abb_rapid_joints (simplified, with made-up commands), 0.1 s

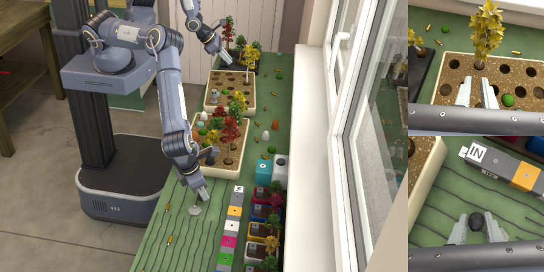R joints 29 70 -51 57 -114 -59 68, 500 -578 35, 29 18 -94, 51 -86 0, 28. L joints -47 56 -32 127 33 -29 1, 470 113 153, 66 11 -75, 14 -99 -2, 16. Torso joints 494. Base. Camera 676 -1444 917, -16 78 -60, 98 20 1
T_ROB_R: MoveAbsJ [28.6,70.2,-51.2,56.6,-114.0,-58.7,68.3], v10, fine, tool0;
T_ROB_R: g_MoveTo 28.4;
T_ROB_L: MoveAbsJ [-46.7,56.3,-32.2,127.3,32.7,-28.8,0.7], v10, fine, tool0;
T_ROB_L: g_MoveTo 15.5;
Set_torso [493.7];
Set_base [0.0,0.0,0.0];

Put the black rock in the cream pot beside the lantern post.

T_ROB_R: MoveAbsJ [23.5,64.7,-52.5,65.1,-114.8,-58.3,66.7], v400, fine, tool0;
T_ROB_R: g_MoveTo 25.8;
T_ROB_L: MoveAbsJ [-46.6,56.3,-32.2,127.3,32.7,-28.9,0.7], v10, fine, tool0;
